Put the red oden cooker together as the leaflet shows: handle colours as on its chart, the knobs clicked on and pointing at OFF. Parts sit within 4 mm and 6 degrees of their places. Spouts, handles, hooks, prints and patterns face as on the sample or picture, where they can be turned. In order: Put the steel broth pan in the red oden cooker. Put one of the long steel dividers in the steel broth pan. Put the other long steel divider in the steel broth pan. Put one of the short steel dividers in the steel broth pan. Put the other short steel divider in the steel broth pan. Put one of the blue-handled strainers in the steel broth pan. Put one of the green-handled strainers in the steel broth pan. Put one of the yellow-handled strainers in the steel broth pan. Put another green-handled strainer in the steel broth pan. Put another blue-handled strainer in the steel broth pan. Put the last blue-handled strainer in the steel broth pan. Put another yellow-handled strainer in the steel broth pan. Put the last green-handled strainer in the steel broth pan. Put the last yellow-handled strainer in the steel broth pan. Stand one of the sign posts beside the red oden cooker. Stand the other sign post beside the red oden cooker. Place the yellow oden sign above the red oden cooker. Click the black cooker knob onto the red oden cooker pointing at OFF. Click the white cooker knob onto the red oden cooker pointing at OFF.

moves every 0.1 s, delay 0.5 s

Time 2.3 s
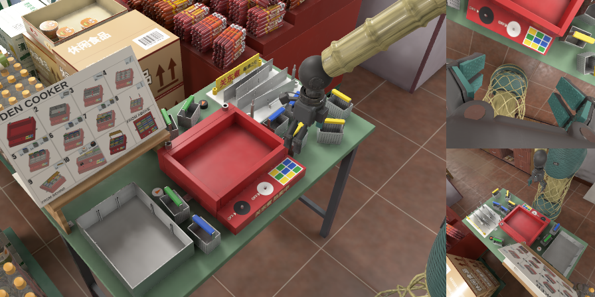C549 R559737464501600500562500579112e647600453

hold
B500500503
B500500512
B500500524
R499500498 B500500535
B500500546
R499500499 B500500555
R499500499 B500500563
B500500569
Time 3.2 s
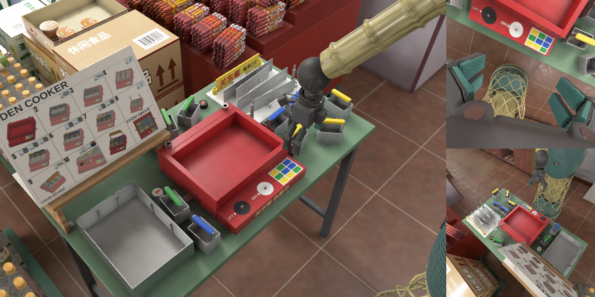C549 R557737461501600500560500580112e646600453

B500500574
B500500577
R500499499 B500500577
B500500577
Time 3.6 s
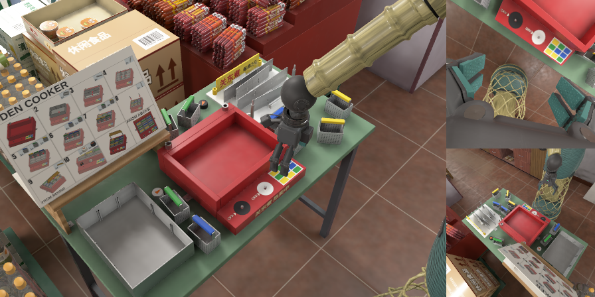C549 R544737442501600500548500588112e635600447

B500500573
B500500569
B500500562
B500500554
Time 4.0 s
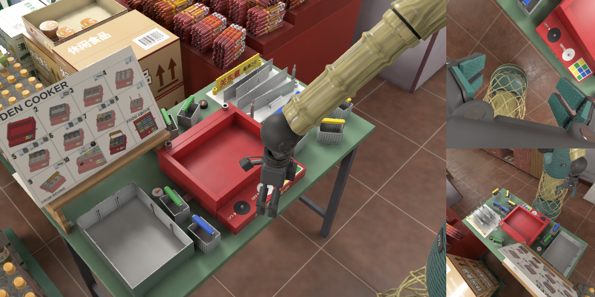C549 R531737409501600500527499596112e619600435

R500500501 B500500544
B500500534
R501500501 B500500523
R501500501 B500500511
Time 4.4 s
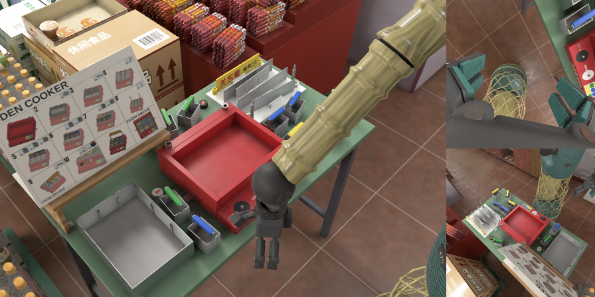C549 R526737375501600501505499600112e606600420

R500500502 B504500502
B514500499
B527500499
B539500499
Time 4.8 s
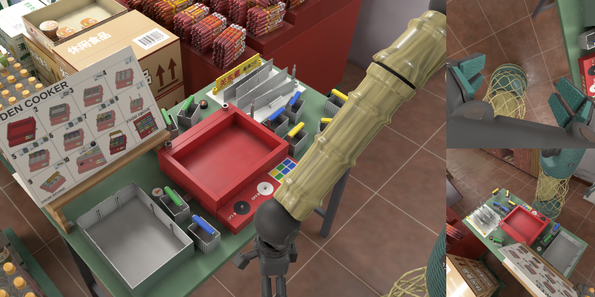C549 R527737356501600501492499600112e600600409

R497502499 B548500499
B555500500
B560500500
B561500499
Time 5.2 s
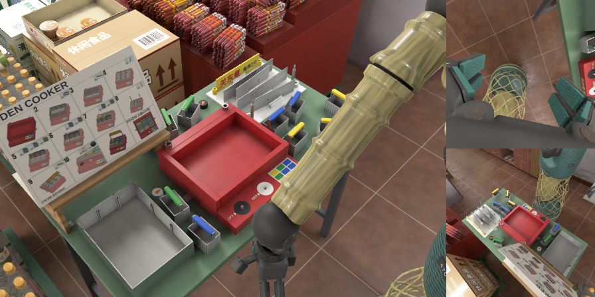C549 R524737355500600500491500600112e596600407

B561500499
B557500500
B550500500
B541500500
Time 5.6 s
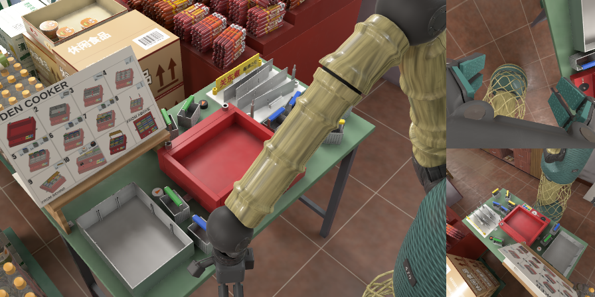C549 R501737353500600500491500600112e576600406

B529500500
B516500500
B506500497
B501500490
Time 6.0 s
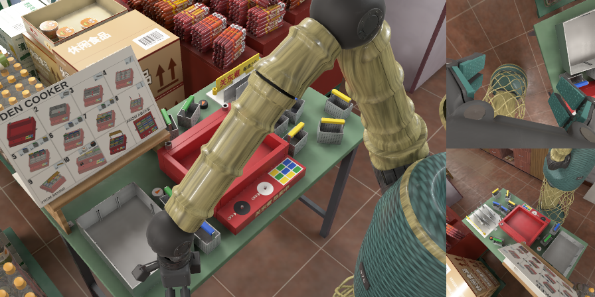C549 R475738351501600501492500600112e550600404

B499500479
B499500467
R500500502 B500500456
B500500446
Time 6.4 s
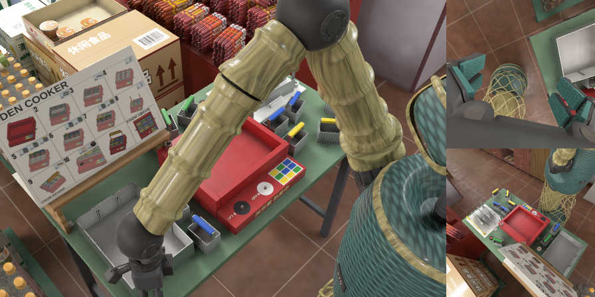C549 R464738351501600501492500600112e537600403

B499500438
B499500432
R500499501 B500500427
R500500501 B500500424
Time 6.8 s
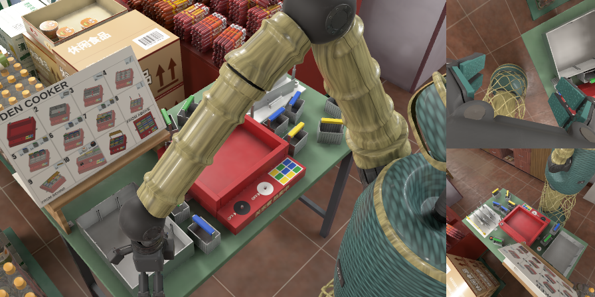C549 R464737363501600501499499600112e539600408

B500500422
B500500424
B500500427
B500500431
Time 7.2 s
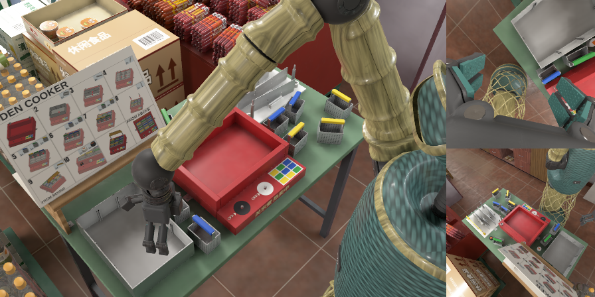C549 R467737393501600500519500598112e549600422

B500500438
B500500446
B500500457
R499499498 B500500467
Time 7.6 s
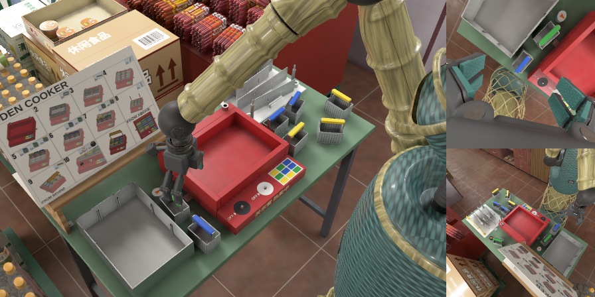C549 R478737427501600500541500591112e564600436

B500500478
R499500499 B500500490
R499500498
hold
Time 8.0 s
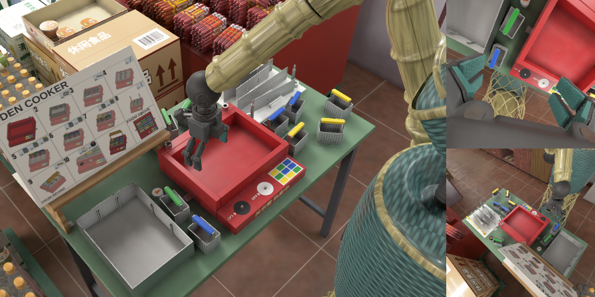C549 R492737452501600500557500582112e579600446

hold
R500500500
hold
hold
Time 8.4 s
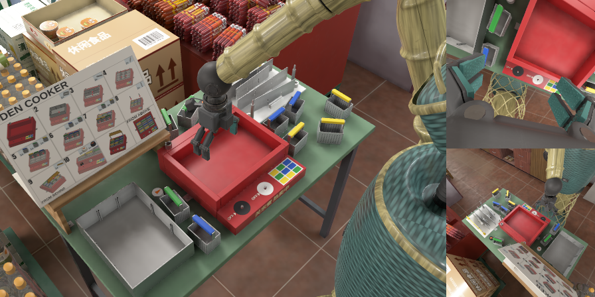C549 R496737458501600500561500579112e585600448

R498495498
R494493495500500500460
R484502488500500500460
R472515481500501500460
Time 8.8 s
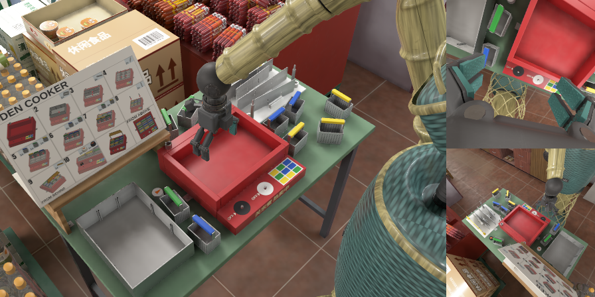C549 R496737458501600500561500579112e585600448

R462524475500502500460
R456528471500502500460
R455528469500502500460
R455529468500503501465e457529491
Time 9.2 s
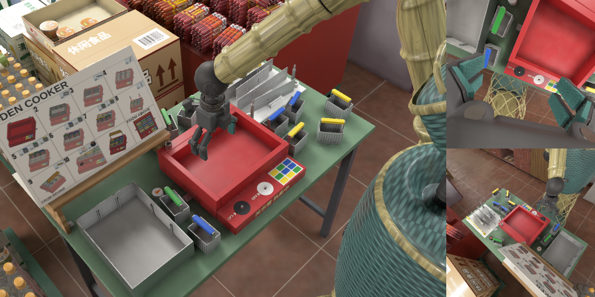C549 R494736456501600500561500579110e585600447

R455529468500503501500e461533509
R455530469500503501500e461538516
R455529470500503501500e462540514
R455528469499503501500e463544516
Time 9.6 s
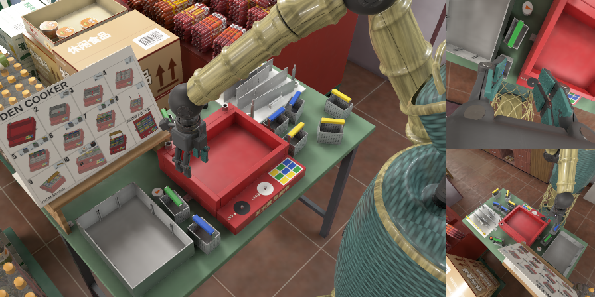C549 R477746445502600500563499577046e568607441

R454529468499503501500e463550519
R455530469500504501500e464554515
R455529470500504501500e465559513
R455529469500503501500e467564512
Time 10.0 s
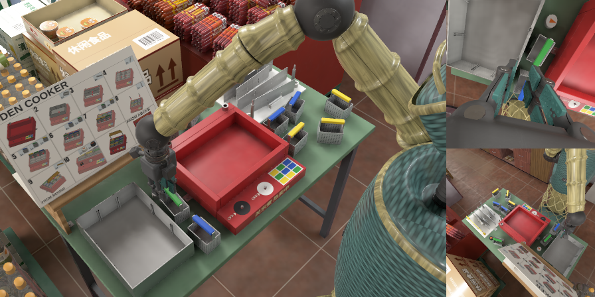C549 R457759432502600500567499575024e550622441

R455529470500502501500e468567505
R458527473500502502500e472558490
R468521478e480544486
R479513485e487533492
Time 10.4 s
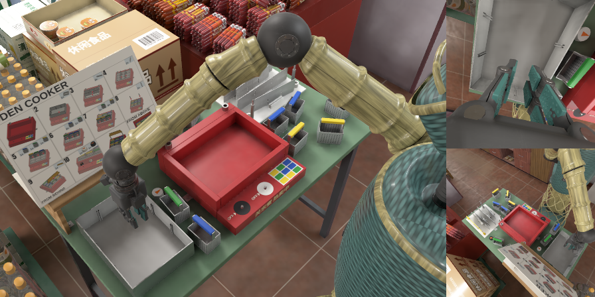C549 R437771418502600500570499571024e533644447

R489506493500501501500e494519498
hold
hold
hold
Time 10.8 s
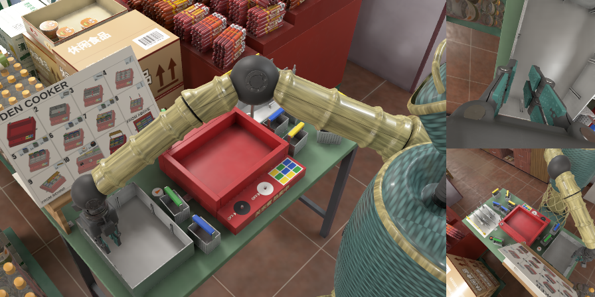C549 R419783405502600500573499569024e519672448

R499509502e499510506
R499519505500499500500e497520510
R499523504e497520507
R500519502e497514502
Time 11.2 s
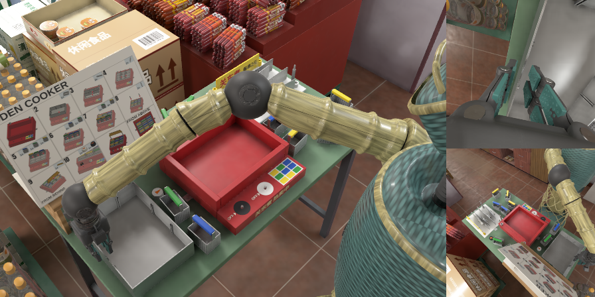C549 R414786403501600500573499568024e516681446

R501511499501500501500e499506500
R500503500
hold
R500499501500500500476
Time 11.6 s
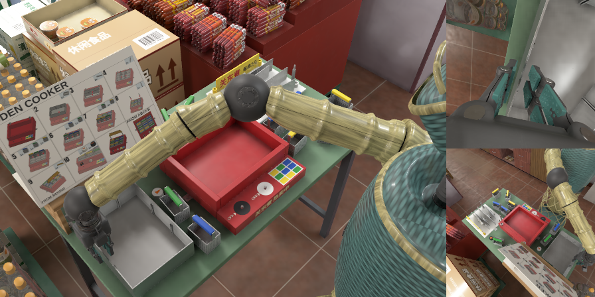C549 R414791404501600500573499569024e515685448

hold
hold
hold
R500500500
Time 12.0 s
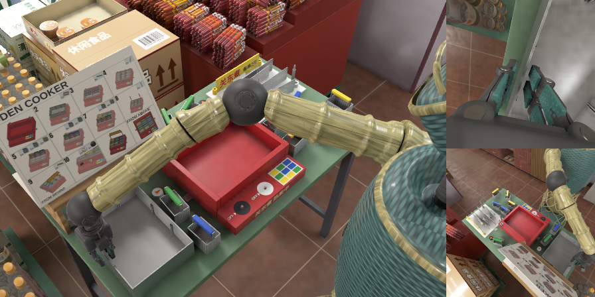C549 R414795404500600501573499569024e514689448

hold
hold
R500498500
R500496500
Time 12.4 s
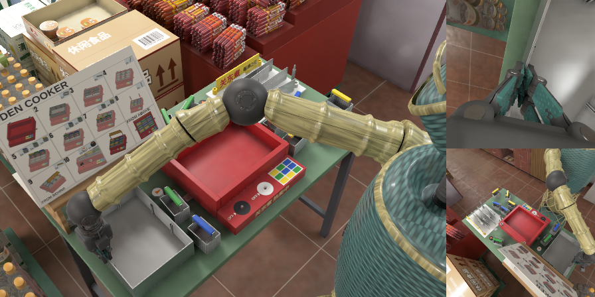C549 R414795404500600501573499569003e514689448

R500492500
R500490500
R500493500
R501496500
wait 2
R501487500
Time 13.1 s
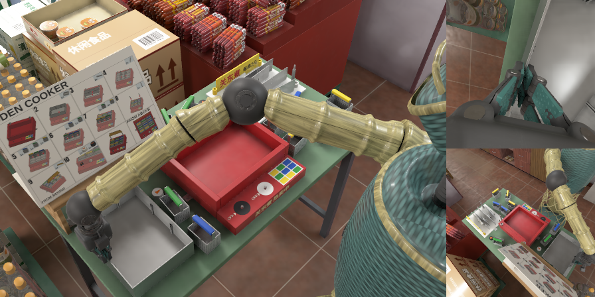C549 R414794404500600501573499569003e514688448

R501474501
R501458501e504480498
R501446499e505476497
R501441500
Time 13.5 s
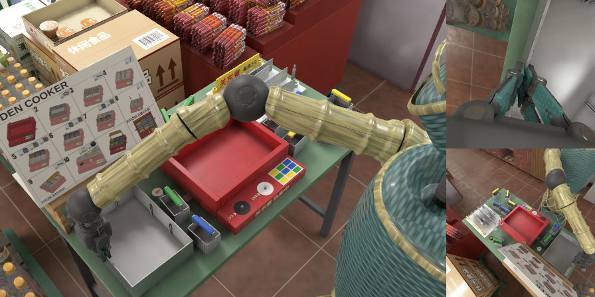C549 R414793404499600500572501569003e515687449

R501440500
R500440500e508474494
R501440500e508477496
R505443503e510474497
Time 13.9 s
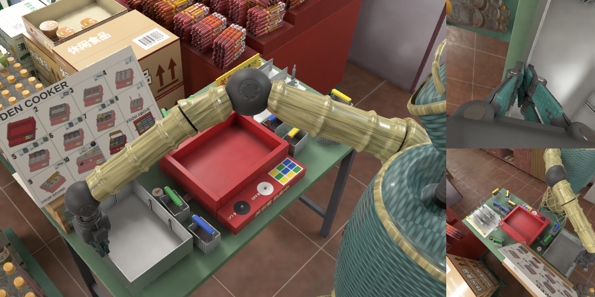C549 R414783404498600499573502569003e517681450

R510445507
R521454514501499498500
R530466521501496498500
R539480528502490498500e528475536
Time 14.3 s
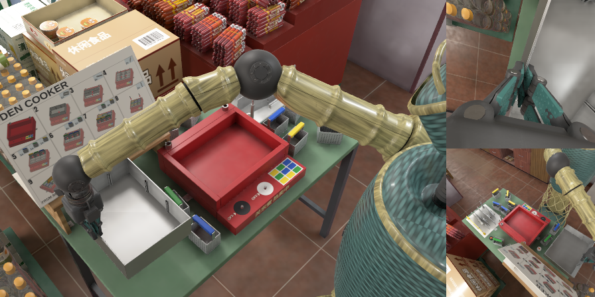C549 R414758404499600499573501569003e521668450

R545490532502484498500
R548495533502480497500
R548496533502478497500e532488542
R549497532502476497500e533493544
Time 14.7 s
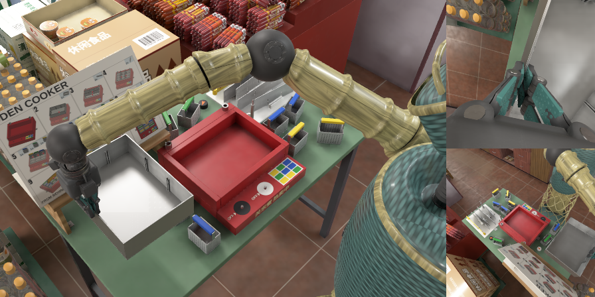C549 R419736406499600499572501569003e528655453

R548498533502476498500e535495542
R548498534502477498500e536496539
R549497533502477498500e538497537
R548496532503477498500e539498535
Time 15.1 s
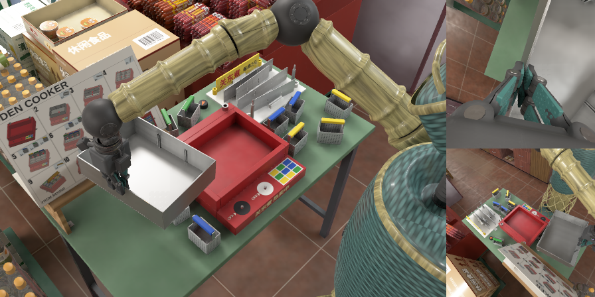C549 R437731419498600499554502584003e543645472

R548497532503477498500e540501534
R548497532503477499500e541502533
R548497532503477499500e544504532
R548497532502477499500e545506530
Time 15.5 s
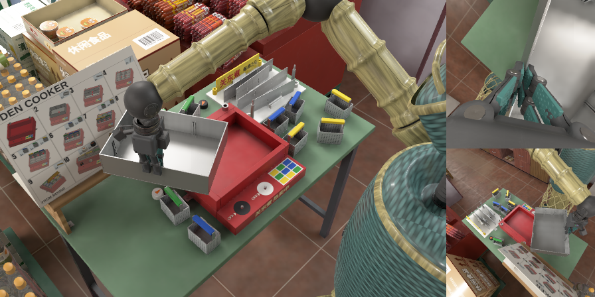C549 R458731434498600499519502598003e559643493

R547497532502477500500e548508529
R547497532503477500500e549509527
R548497532503478500500e551510524
R546500531502482500500e551512522
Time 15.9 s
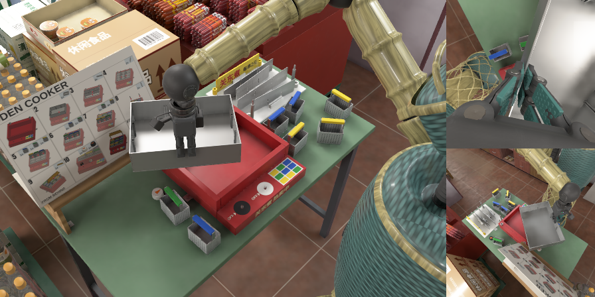C549 R479730448499600499482501598003e578645511

R544506530502487501500e550515520
R536518525503493501500
R527530519
R516542510e511519510
